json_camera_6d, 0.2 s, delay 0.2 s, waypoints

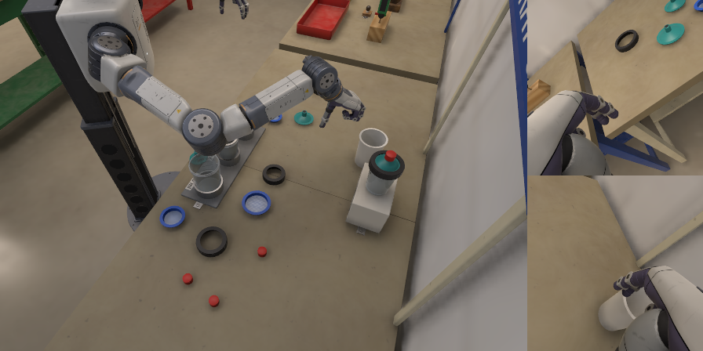R 234 -171 999, 0 62 79, 95 -25 20, 96, tips 15 -10 124, 24 104 125, 7 104 125, -10 40 66, -21 39 60. L -129 -685 1369, 1 63 78, -92 -30 25, 88, tips 15 5 124, 24 -98 126, 6 -98 125, -10 -40 66, -22 -39 59. Base. Camera 1731, -1 -63 -78
{"right": {"position": [0.234, -0.171, 0.999], "rotation": [-0.321, -0.744, 0.586, 0.947, -0.253, 0.198], "gripper": 0.096, "thumb": [0.015, -0.010, 0.124], "index": [0.024, 0.104, 0.125], "middle": [0.007, 0.104, 0.125], "ring": [-0.010, 0.040, 0.066], "little": [-0.021, 0.039, 0.060]}, "left": {"position": [-0.129, -0.685, 1.369], "rotation": [-0.393, 0.718, -0.574, -0.919, -0.303, 0.252], "gripper": 0.088, "thumb": [0.015, 0.005, 0.124], "index": [0.024, -0.098, 0.126], "middle": [0.006, -0.098, 0.125], "ring": [-0.010, -0.040, 0.066], "little": [-0.022, -0.039, 0.059]}, "base": [0.000, 0.000, 0.000]}

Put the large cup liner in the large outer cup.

{"right": {"position": [0.326, -0.154, 0.976], "rotation": [0.139, -0.774, 0.618, 0.990, 0.104, -0.092], "gripper": 0.096, "thumb": [0.015, -0.010, 0.124], "index": [0.024, 0.105, 0.125], "middle": [0.007, 0.105, 0.125], "ring": [-0.010, 0.040, 0.066], "little": [-0.022, 0.039, 0.059]}, "left": {"position": [-0.129, -0.685, 1.369], "rotation": [-0.394, 0.717, -0.575, -0.919, -0.302, 0.252], "gripper": 0.088, "thumb": [0.015, 0.005, 0.124], "index": [0.024, -0.097, 0.125], "middle": [0.006, -0.099, 0.125], "ring": [-0.010, -0.040, 0.066], "little": [-0.021, -0.040, 0.059]}, "base": [0.000, 0.000, 0.000]}
